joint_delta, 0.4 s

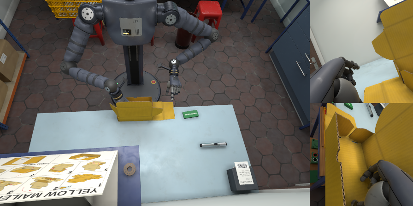R joints 40 33 -60 107 37 -63 10, 503 -55 17, 10 -8 -99, 65 76 1, 30, tips 14 15 124, 15 76 125, 6 43 68, -10 41 61, -21 40 55. L joints 4 67 -56 131 -54 -54 120, 440 218 78, 67 -25 -70, -74 -13 -66, 72, tips 15 12 123, 15 -106 124, 6 -43 74, -10 -40 67, -21 -39 60. Torso joints 689. Base. Camera 984 15 1071, -45 9 -89, 9 99 6

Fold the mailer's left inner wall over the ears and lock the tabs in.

R491501496488498515495498t501503500i501499500m500500503r500499504l500500502 L488483500480476491520485t500486502i500509502m500500500r500500500l500500500 T499 B500500500
